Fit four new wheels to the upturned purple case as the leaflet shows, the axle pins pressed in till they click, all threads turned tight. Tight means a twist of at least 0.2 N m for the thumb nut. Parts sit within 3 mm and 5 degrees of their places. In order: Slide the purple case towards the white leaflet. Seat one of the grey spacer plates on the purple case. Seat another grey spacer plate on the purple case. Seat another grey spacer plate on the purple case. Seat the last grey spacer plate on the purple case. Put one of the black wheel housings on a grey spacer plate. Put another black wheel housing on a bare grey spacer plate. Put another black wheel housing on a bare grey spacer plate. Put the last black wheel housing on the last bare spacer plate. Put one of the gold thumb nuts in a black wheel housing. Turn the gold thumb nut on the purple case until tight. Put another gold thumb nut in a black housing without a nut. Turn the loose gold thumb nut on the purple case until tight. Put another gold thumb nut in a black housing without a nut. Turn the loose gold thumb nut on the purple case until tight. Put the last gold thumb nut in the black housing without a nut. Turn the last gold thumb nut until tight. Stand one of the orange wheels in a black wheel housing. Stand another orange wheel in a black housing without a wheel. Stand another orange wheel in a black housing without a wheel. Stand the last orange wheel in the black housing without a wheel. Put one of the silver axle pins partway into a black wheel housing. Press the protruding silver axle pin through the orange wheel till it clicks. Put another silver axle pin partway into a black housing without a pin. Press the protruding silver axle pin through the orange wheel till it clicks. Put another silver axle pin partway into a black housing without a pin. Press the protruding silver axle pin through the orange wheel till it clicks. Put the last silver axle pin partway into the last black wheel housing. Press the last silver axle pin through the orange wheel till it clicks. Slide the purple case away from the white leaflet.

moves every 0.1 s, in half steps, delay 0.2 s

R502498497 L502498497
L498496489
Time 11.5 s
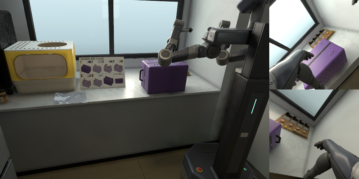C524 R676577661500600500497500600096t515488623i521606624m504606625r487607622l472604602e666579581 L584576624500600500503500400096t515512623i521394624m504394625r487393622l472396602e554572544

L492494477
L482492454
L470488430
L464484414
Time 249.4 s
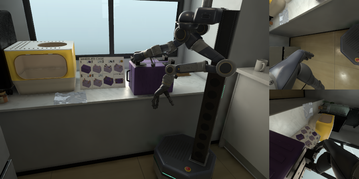C524 R510601622489551585402507483028t515523624i523566626m506566625r490543556l478542551e582576649 L553642511524586455578456457096t515512623i521394624m504394625r487393622l472396602e624568481

R502506501
R503504499
hold
hold
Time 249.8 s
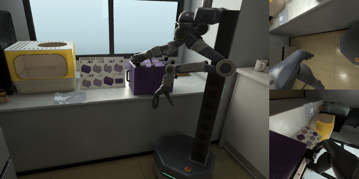C524 R510603622488551585402507483028t515523624i523566626m506566625r490543556l478542551e582577649 L553642511524586455578456457096t515512623i521394624m504394625r487393622l472396602e624568481

hold
Rt501515497i500492498m500494498
R503500502497500501500t501500500i500499500m500499500
Rt500499500i500502500m500501500
Rt500498500i499503500m500503500
R503496499t500497500i500504500m500504500
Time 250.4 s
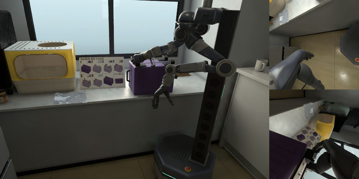C524 R510603622488552585402506482031t514521625i523567626m506567625r490543556l478542551e582577649 L553642511524586455578456457096t515512623i521394624m504394625r487393622l472396602e624568481

R502492497503500499500t500493500i500509500m500509500r500499502l500499501
R502482492t501491500i500512500m500512500r500500504l501497503
R503474490t501494500r500499504l501498505
R504464486i501504500e483484497
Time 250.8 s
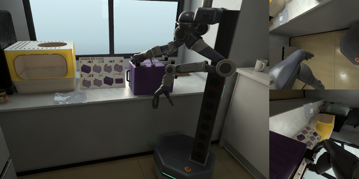C524 R510602622489551585402507483043t514516625i523575626m506574625r490543557l478541552e581577649 L553642511524586455578456457096t515512623i521394624m504394625r487393622l472396602e624568481

R505460484r500497504l500500502e480480495
R504466486r500498505l500501503
R503476490
Rl500500502
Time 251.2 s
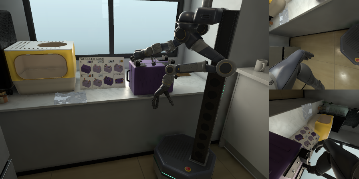C524 R511595619488551585402507482055t515512625i524581626m506581625r490540562l478539556e578573647 L553642511524586455578456457096t515512623i521394624m504394625r487393622l472396602e624568481

R503496499r500500501l500500501
Rt500501500
Rl501500501
R503496502t500504500i500496500m500496500
R508490510497502501500t500505500i500495500m500495500
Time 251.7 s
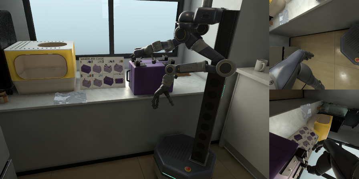C524 R511593618489551585402507483054t515512625i524581626m506581625r490540566l479539559e577573647 L553642511524586455578456457096t515512623i521394624m504394625r487393622l472396602e624568481

R515482523495506501500t500505500i500495500m500495500
R526476546488512500500m500499500
R539474567482516499500t500511498i499493499m500495499r500500498l500500499
R549478587479522499500t500501500i500500499m500499500r500500501l500500501
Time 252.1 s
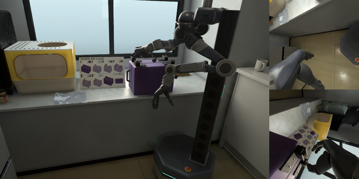C524 R513590623492555583401506487044t515517625i524576626m506576625r490540566l479539559e580573651 L553642511524586455578456457096t515512623i521394624m504394625r487393622l472396602e624568481

R554486597477524500500r500500501l500500501e560514552
R557492601477526500500i500503500r500500501e570516551
R556496603476526502500e580522542
R557504604475526504500e588526531
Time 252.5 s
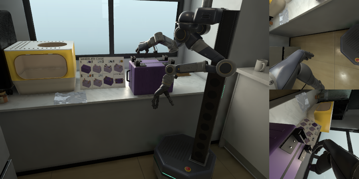C524 R525587643506568573400505503041t515519624i524575625m506575625r490540566l479539560e593577662 L553642511524586455578456457096t515512623i521394624m504394625r487393622l472396602e624568481

R559508605474526505500e591528523
R559512605475526506500e591528512
R557518604477526507500e588528501
R557522601477526507500e582526491
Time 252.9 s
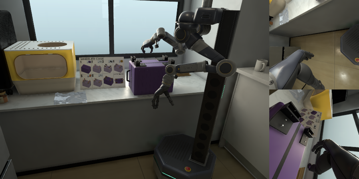C524 R538590665515582556402504521042t515518625i524575625m506575625r490540566l478539560e613583667 L553642511524586455578456457096t515512623i521394624m504394625r487393622l472396602e624568481

R556524598479526508500e574524485
R557530596479526511500e568524480
R555536595479524511500
R554540593481522512500
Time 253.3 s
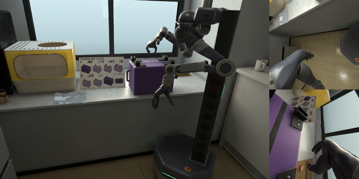C524 R550596686519591537408503539042t515518625i524575625m506575625r490540566l478539560e630588664 L553642511524586455578456457096t515512623i521394624m504394625r487393622l472396602e624568481

R553544592481522512500
R552552589483524513500
R551560586485522514500e530512476
R551572583485520514500
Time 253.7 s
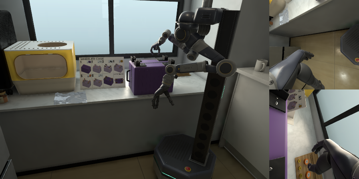C524 R562608708514597518417501556042t515518625i524575625m506575625r490540566l478539560e639593658 L553642511524586455578456457096t515512623i521394624m504394625r487393622l472396602e624568481

R550580581485520514500
R543590572487520513500
R539596565491518511500
R532604552494514510500
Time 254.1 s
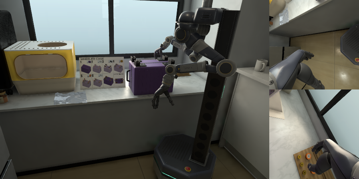C524 R571624723507600507425501566042t515518625i524575625m506575625r490540566l478539560e643595654 L553642511524586455578456457096t515512623i521394624m504394625r487393622l472396602e624568481

R525608540495510509500e499502495
R518610529497508505500e495498501
R512602519498506503500
R505580508
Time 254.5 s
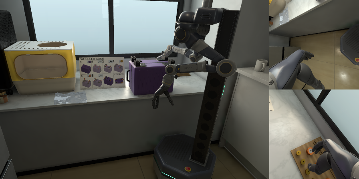C524 R577647733501600501432500573042t515518625i524575625m506575625r490540566l478539560e642595653 L553642511524586455578456457096t515512623i521394624m504394625r487393622l472396602e624568481

R501552503
R498524499502500501500
R499506497
hold
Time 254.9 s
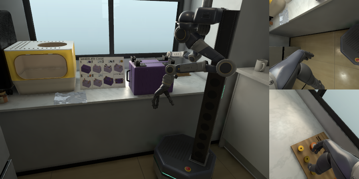C524 R578660735500600500433500574042t515518625i524575625m506575625r490540566l478539560e640595654 L553642511524586455578456457096t515512623i521394624m504394625r487393622l472396602e624568481

hold
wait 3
R498498496
hold
hold
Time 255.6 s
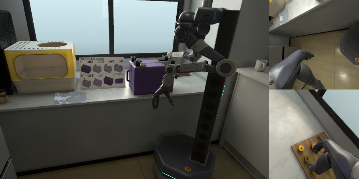C524 R578660735500600501433500574042t515518625i524575625m506575625r490540566l478539560e640595653 L553642511524586455578456457096t515512623i521394624m504394625r487393622l472396602e624568481

hold
R498506499
R499516497
R499524497
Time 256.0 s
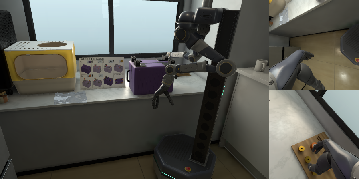C524 R577661734500600501433500574042t515518625i524575625m506575625r490540566l478539560e639595653 L553642511524586455578456457096t515512623i521394624m504394625r487393622l472396602e624568481

R498530496
R499530497
R501526498
R501518498
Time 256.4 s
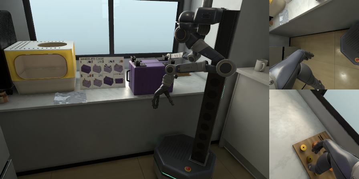C524 R577667734500600500433500574042t515518625i524575625m506575625r490540566l478539560e637595654 L553642511524586455578456457096t515512623i521394624m504394625r487393622l472396602e624568481

R501512498
hold
hold
hold
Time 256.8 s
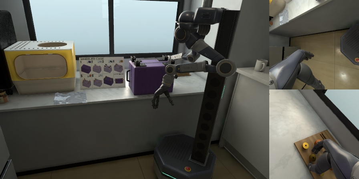C524 R577671734500600500433500574042t515518625i524575625m506575625r490540566l478539560e636595655 L553642511524586455578456457096t515512623i521394624m504394625r487393622l472396602e624568481

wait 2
R500498500500498500500
hold
R503500499
R503500499
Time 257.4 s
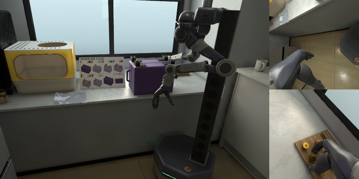C524 R577670734500600500432500573042t515518625i524575625m506575625r490540566l478539560e636594655 L553642511524586455578456457096t515512623i521394624m504394625r487393622l472396602e624568481

hold
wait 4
Rt500510500i500492500m500492500
R503498499t500512500i500489500m500488500
Rt500508500i500492500m500492500
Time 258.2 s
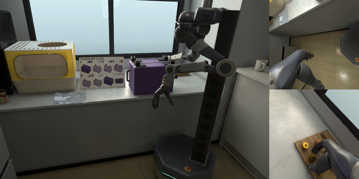C524 R577671734500600500432500573038t515520625i524573625m506573625r490540566l478539560e636594655 L553642511524586455578456457096t515512623i521394624m504394625r487393622l472396602e624568481

Rt500505499i500498500m500498500r500500499l500500499
Rt501509497i500497499m500497498r500500497l500500497
Rt501513496i499495498m500495497l501500497
Rt501511497r500500497
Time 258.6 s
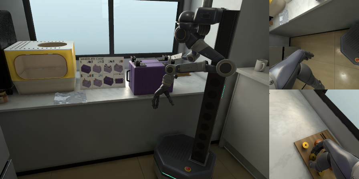C524 R577671734500600500432500573023t515529624i524566625m506566625r490540566l478539559e636594655 L553642511524586455578456457096t515512623i521394624m504394625r487393622l472396602e624568481

R501496498i499494498m500494498r500500497l501501498
R501494498i499494499l501500498
R501490498r500500497l500500498
R500484500r500500497l500500498
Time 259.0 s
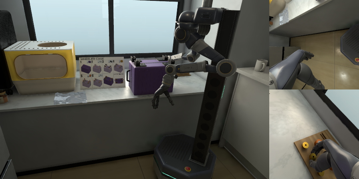C524 R577670734500600500432500573020t515530624i523565625m506565624r490540562l479540556e637595655 L553642511524586455578456457096t515512623i521394624m504394625r487393622l472396602e624568481

R500478500
R501476498r500501497l500501498
R501476498
R501482498
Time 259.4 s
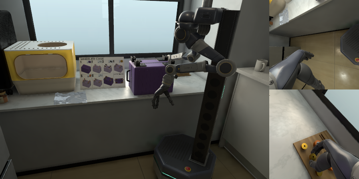C524 R577666735500600501432500573020t515530624i523565625m506565624r490540559l479540553e638595654 L553642511524586455578456457096t515512623i521394624m504394625r487393622l472396602e624568481

R501490498m500495499r500501499l500501498
hold
hold
Rt500510497r499502499
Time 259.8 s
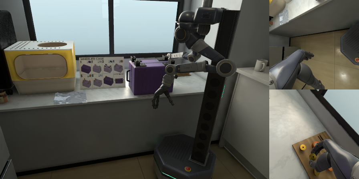C524 R577664734500600501432500573020t515530624i523565625m506565625r490541557l478541551e638595654 L553642511524586455578456457096t515512623i521394624m504394625r487393622l472396602e624568481

R498492499500498500500
R492478498500494500500
R483454497500488500500e512492512
R474424496499478502500
